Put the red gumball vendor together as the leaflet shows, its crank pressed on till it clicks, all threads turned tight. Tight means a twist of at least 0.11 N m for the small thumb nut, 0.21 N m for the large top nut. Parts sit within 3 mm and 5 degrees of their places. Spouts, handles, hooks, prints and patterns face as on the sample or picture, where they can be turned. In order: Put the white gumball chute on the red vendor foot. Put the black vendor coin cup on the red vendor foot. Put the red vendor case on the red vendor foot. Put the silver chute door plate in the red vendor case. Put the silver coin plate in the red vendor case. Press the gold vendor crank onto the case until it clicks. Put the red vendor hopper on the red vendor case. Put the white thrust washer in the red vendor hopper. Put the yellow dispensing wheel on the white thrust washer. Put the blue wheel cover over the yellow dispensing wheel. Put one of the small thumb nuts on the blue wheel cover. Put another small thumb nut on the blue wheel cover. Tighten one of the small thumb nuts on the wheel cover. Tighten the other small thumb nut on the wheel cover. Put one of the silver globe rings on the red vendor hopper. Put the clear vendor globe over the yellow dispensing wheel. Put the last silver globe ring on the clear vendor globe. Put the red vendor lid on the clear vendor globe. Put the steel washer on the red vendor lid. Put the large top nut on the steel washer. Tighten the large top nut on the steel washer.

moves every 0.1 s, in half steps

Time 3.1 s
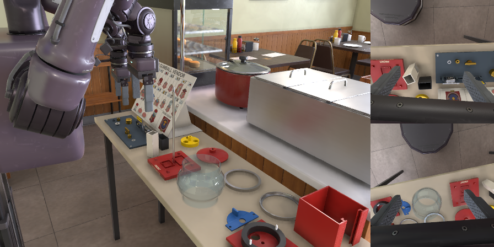C522 R475567455500600500458500591110e482472379 L442592537500600500458500591110e371501533

R499498496 L499498496
R499496496 L499494496
R500486498e501486504 L500484498e502486501
R500472498e501472504 L500470498e502472501
R497460497e500462502 L497460497e502462501
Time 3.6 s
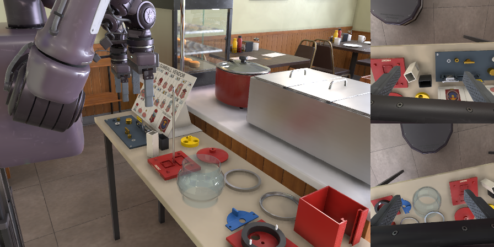C522 R475563455500600500458500591110e482469379 L442588537500600500458500591110e371498533

R497450497e498458500 L497450497e500458500
R499448496e496456499 L499448496e502456500
R499454496e499460502 L499454496e502458500
R499460496e501462504 L498460499e502460501
R500460498e501460504 L500460498e502460501
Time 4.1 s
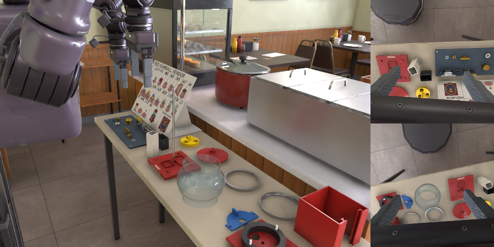C522 R475550455500600500458500591110e481457378 L442575537500600500458500591110e371486532

R500460498e501460504 L500460498e502460501
R499462496e501460504 L499460496e502462501
R499462494e501460504 L497460497e503462503
R499460496e501460504 L497458497e502460501
R497458497e501460504 L499458496e502460501
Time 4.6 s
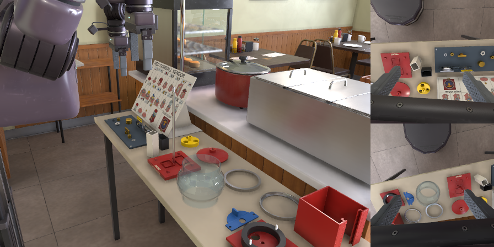C522 R475539455500600500458500591110e481446379 L442564537500600500458500591110e371475532

R497458497e499460504 L499458496e502460501
R499464496e501462506 L499464496e505462503
R499478496e504466509 L499476496e506468507
R499492496e504482507
R500498498
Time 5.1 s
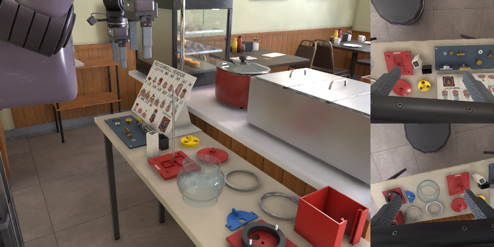C522 R475533455500600500458500591110e482437379 L442558537500600500458500591110e371467533

L498498499
hold
hold
hold
hold
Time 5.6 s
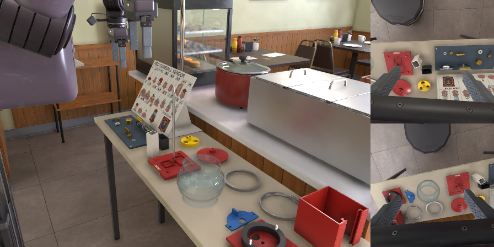C522 R475532455500600500458500591110e482437379 L442558537500600500458500591110e371467533

L498498499500504500500
L496498501500508498500
L495498503499512496500
L491500506499516496500e489508499
L490502509499522496500e488512501
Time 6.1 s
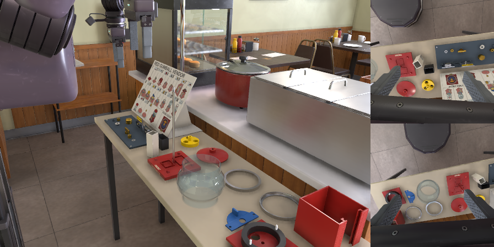C522 R475532455500600500458500591110e482437379 L441558539502600499468502595110e369467532

L490502509499526496500e485514500
L488504509499528494500e483514496
L488506509499532494500e479516497
L488508509500536492500e477520498
L487510507500540492500e475522498
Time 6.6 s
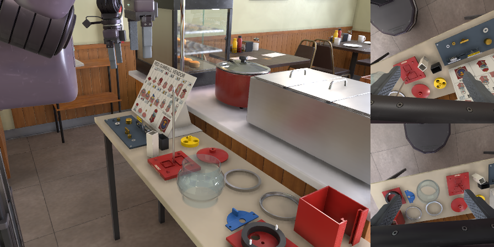C522 R475532455500600500458500591110e482437379 L438560542508600496499504600110e363472531

L487510507500544492500e480528501
L489514507499546490500e479528499
L491516504501550487500e477530498
L492518502501552487500e477532500
L494520500503554487500e482534501
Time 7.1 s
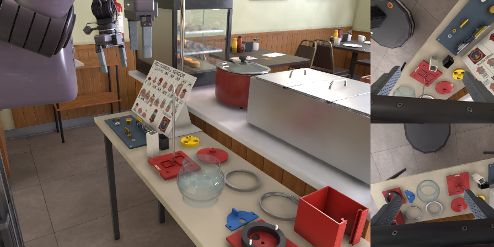C522 R475532455500600500458500591110e482437379 L436565544515598490545502589110e356479530

L497522497502556485500e482536501
L499522494504558483500e485538500
L500524492504558484500e488538503
L504524491506558484500e493540506
L507524488508558482500e495536503
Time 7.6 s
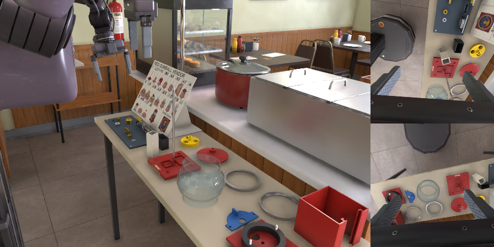C522 R475532455500600500458500591110e482437379 L437573543523596483585489552110e352490530

L509524487508558482500e497534505
L509524485508556482500e499532504
L511522485508554482500e497530505
L511520485510552481500e501532504
L511520485510550483500e501530506
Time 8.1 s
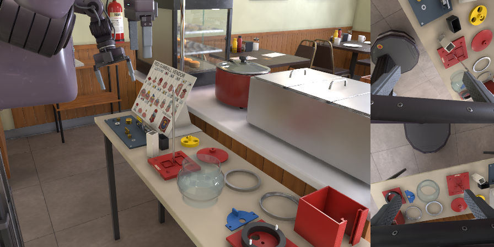C522 R475532455500600500458500591110e482437379 L440579540529593476595470502110e351498531

L511518485509546485500e504526509
L510516483509542485500e504522507
L511512485509538485500e505518505
L509512487507534488500e508516506
Re501502504 L508510490506528490500e505516505
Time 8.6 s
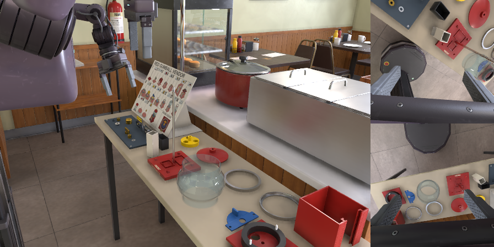C522 R475533455500600500458500591110e482438379 L443584537531591471585460465110e352504532

L506506490506522490500e503512503
L504504493504518493500e505506505
L502504493503514495500
L502502493503508497500
hold
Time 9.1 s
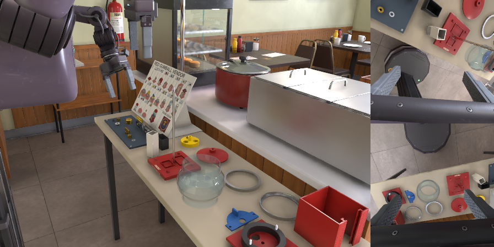C522 R475532455500600500458500591110e482437379 L444586535532590470577457453110e353506533

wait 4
L497496497
hold
hold
L499498496
hold
hold
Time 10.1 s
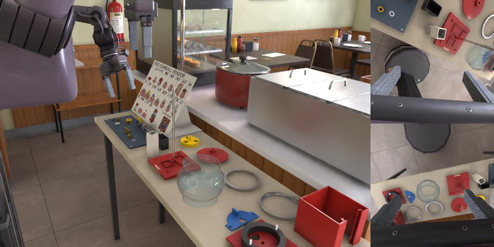C522 R475532455500600500458500591110e482437379 L444585535532590470577457453110e353506532

B504506506
B513518516
B521530527
B525536533
B524536532
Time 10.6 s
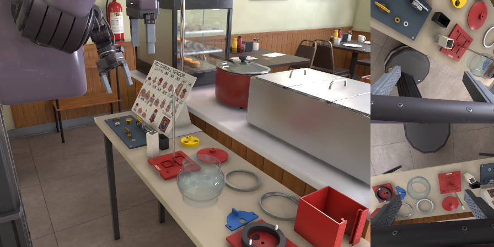C522 R475532472500600500452500587110e487437399 L438585550534590473580458458110e347506542

B519527524
B509513512
hold
hold
hold
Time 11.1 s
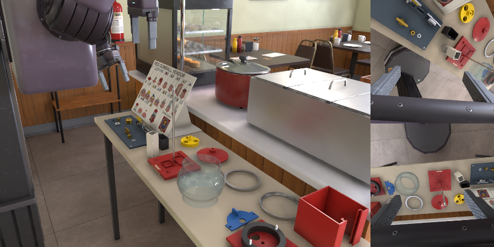C522 R473532484500600500448500585110e490437408 L432585559535590475582457462110e342506546

hold
hold
hold
hold
hold
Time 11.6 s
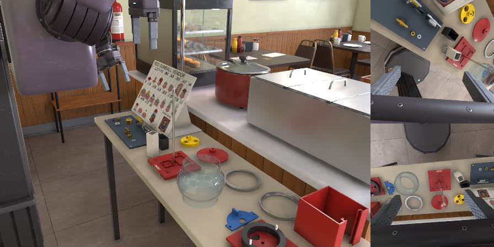C522 R473533487500600499448501585110e489437411 L433586562535590474582457462110e343506547

hold
R523504476502508501460 L517512477500504508460
R548514471505516503460 L536534470500508516460
R571522463505522505460 L554552461500510523460
R583524454505526505500 L562558453499512527460
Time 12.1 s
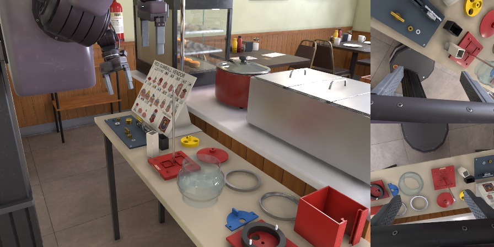C522 R482535479498600503457497590105e495440403 L439592555524593473584466458093e355505557

R586526447508528506460 L562558445499512527460
R583528444508530506460e550540436 L561556441499514527460
R578530443505530505460e551548442 L559554440497514528460
R577534447505528505460e552558443 L560554443497512528465
R578538449506528507461e544560445 L559556448497512528500
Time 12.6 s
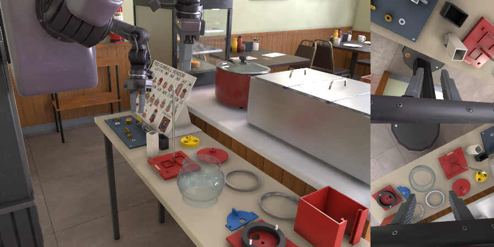C522 R506544466493599510484489598050e508452384 L457609540494595469585488448023e395510571

R580542451506528507500e538564447 L557552450496514526500
R578544451504530507500e533566450 L547540457497510519500
R576546450504530509500e531572453 L531526467497506513500e583516477
R572546451504528509500e527578454 L513512484
R571548453504528507500e519568462 L501500496500502500500
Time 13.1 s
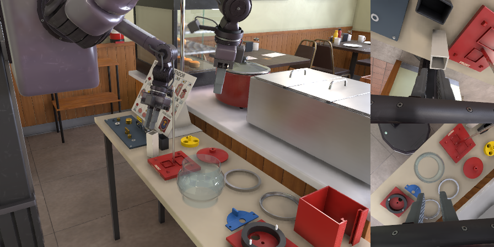C522 R528557452488598518513484598026e516472369 L468619531476591467581500442016e422516566

R571550455504528507500e513562472
R572550457504528509500e508542483
R572554457503528512500e503512497
R572556457502528510500e504500509
R572556457502528510500e509506510
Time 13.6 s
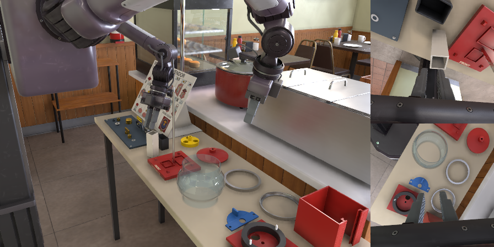C522 R549572440484596525540483590026e518481364 L468618531476591467581500441016e422516566

R568556458503528512500
R566560458503526512500
R566562460503526512500
R566562460503528512500
R564564461503528512500e527552534 L498500500
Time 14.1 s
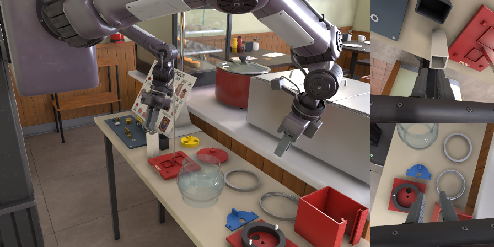C522 R568589428480593532564488576026e523489369 L468618531476591467581500441016e422516566

R562564461501526512500
R560566462502526514500
R559564466502526514500
R556562467501524512500
R545548474500520508500
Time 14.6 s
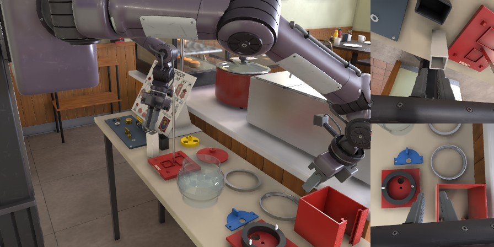C522 R586608418475589539581497558026e530507384 L468618531476591467581500441016e422515566

R530532482500514506500
R512512491
hold
hold
hold
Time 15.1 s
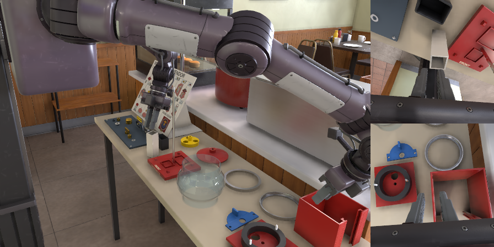C522 R590613415475588540585500553026e530515390 L468618531476591467581500441016e422515566

R496498501
hold
L497500503
L495500505
hold
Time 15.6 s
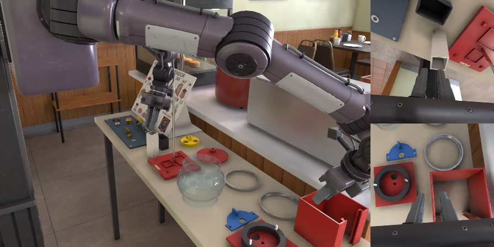C522 R590613415475588540585500553026e530515390 L468619531476591467581500441016e422515566

hold
hold
L496516501
L496530501
L496530501
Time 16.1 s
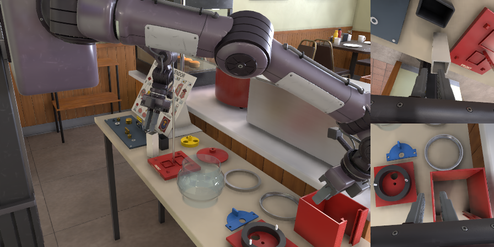C522 R590613415475588540585500553026e530515390 L468622532476591467581500441016e423517565

L496522501
L496512501
hold
L498498499
L498498499500500500484
hold
